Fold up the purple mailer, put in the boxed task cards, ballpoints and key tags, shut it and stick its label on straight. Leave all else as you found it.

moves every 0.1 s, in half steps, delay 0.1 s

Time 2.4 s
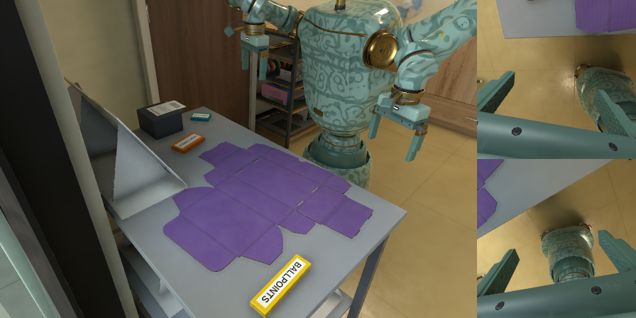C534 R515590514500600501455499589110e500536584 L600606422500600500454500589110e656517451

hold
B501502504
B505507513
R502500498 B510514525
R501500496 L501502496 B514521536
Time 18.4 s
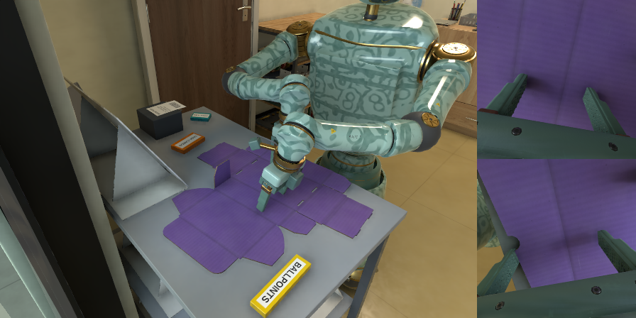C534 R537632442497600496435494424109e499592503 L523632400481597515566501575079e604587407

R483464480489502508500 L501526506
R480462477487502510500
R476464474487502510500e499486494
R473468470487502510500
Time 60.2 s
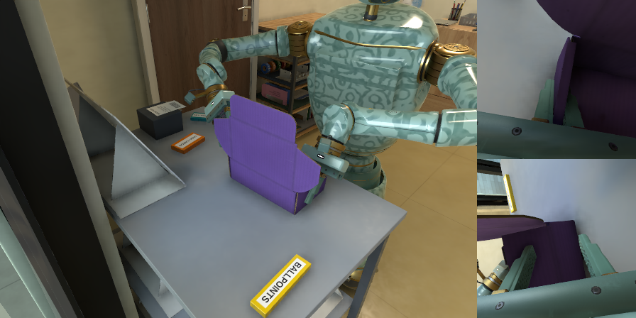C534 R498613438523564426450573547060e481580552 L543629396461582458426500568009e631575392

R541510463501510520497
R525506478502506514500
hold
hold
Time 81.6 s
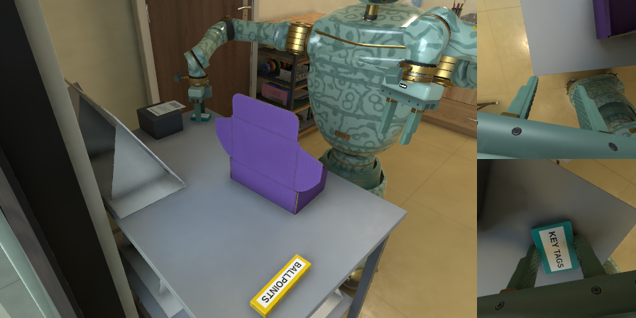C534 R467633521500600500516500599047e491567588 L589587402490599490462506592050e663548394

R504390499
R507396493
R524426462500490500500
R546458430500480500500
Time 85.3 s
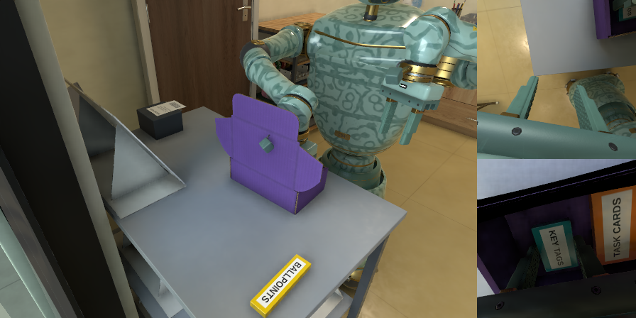C534 R535630414500600500426500567047e514566483 L589587402490599490462506592050e663548393

hold
hold
R500502502500500500514
hold
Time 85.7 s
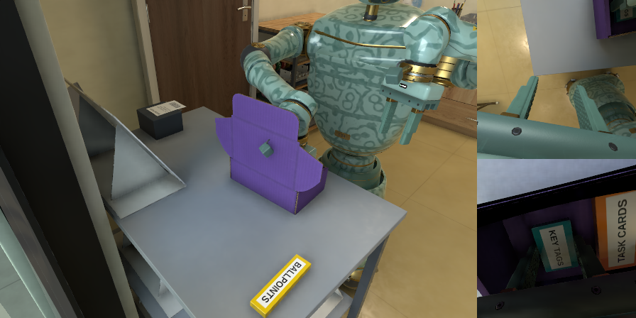C534 R535632414500600500426500567050e514568483 L589587402490599490462506592050e663548393

hold
hold
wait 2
R500452500 L480512461498490502508
R500406502 L459524421499480506511
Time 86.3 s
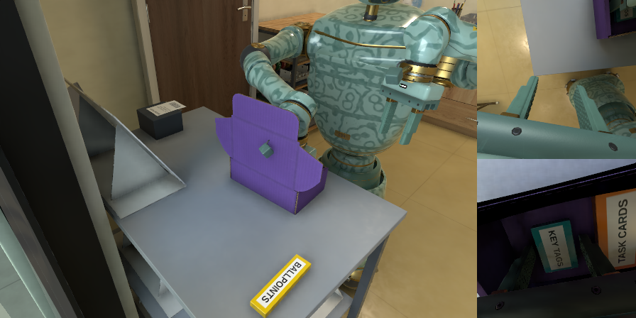C534 R535632415500600500426500567061e514566483 L588588401490599489461506592053e662549393

R498392511 L453528410499476506500
R493398521500498500497 L451528411497476507500
R479416546498492502500 L451526409495476507500
R467436572497484505500 L451526409497476507500
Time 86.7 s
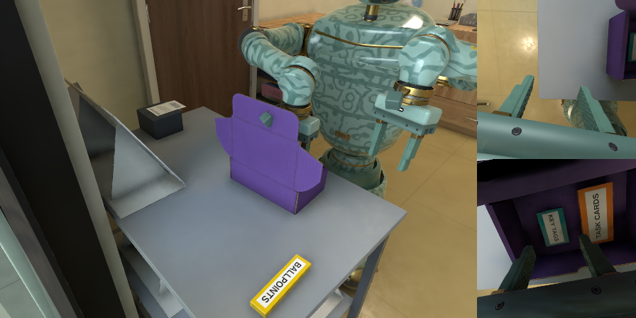C534 R534611417500600499426500567058e512555486 L579593383489599488447504584061e656553391

R459456588497482505500 L451528411497476509500
R458468594499482504497 L451528411495476509500
R457474596499482504500 L453528408495476507500
R455476596499480504500 L453526408495476507500
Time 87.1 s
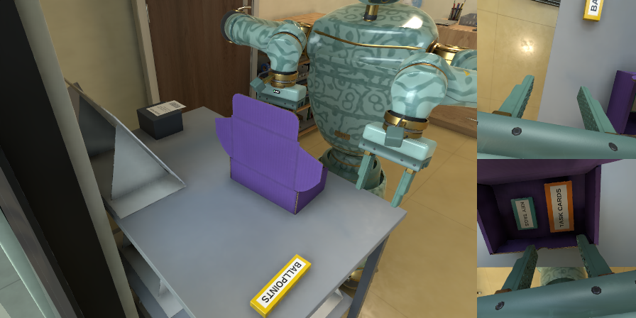C534 R526600434496600496418499557055e498547502 L568599363486598484432502573061e644558390

R455476598499480504500 L454524414497476507500
R457476598499482504497 L460522425497478507500
R457474598499482506500 L477512455
R457476598499482506500 L494504485496496503500
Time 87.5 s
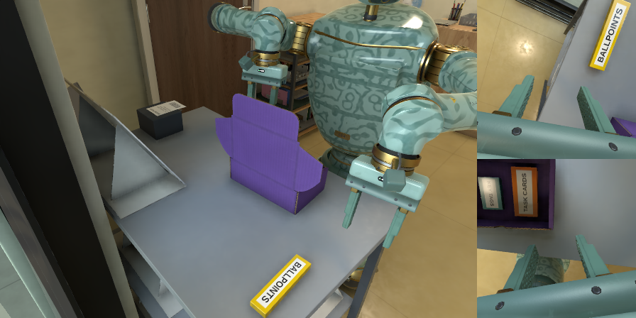C534 R517595455494600492410498544052e487545524 L559605344485597481420500560061e627562393

R457474598499482504500
R460476591499482504500
R475488557501488504500
R491498520502496502497
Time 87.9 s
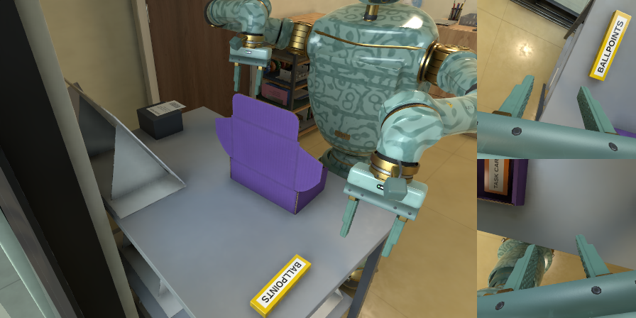C534 R506589478491599488405495531052e483547549 L558606342485597479419500559061e625562393

hold
L500498500
hold
hold
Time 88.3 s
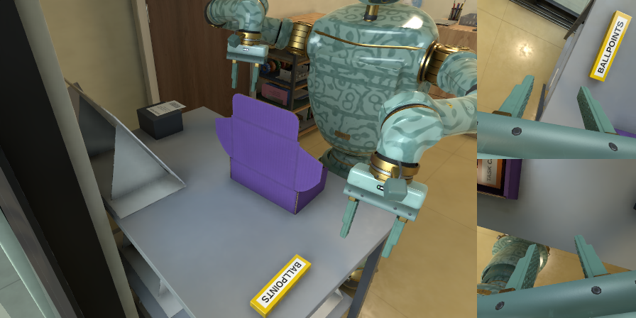C534 R506589478491599489405494530049e483547550 L558606342485597479419500559061e625562393

R502498500
hold
hold
hold
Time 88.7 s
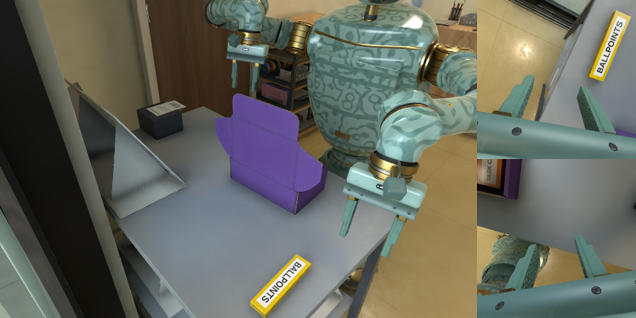C534 R506589478491599490405494530049e483546549 L558606342485597479419500559061e625562394

B502500497
B506500491
B510501485
B514501481
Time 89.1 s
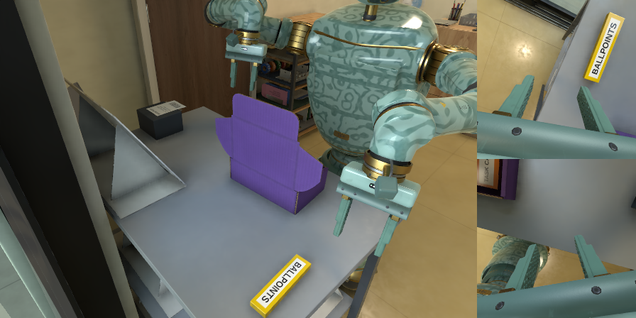C534 R504589479490599490405494531049e482546550 L553605342484597479420500560061e623562393

R500500500 B516501479
B516501478
B515500478
B513500481
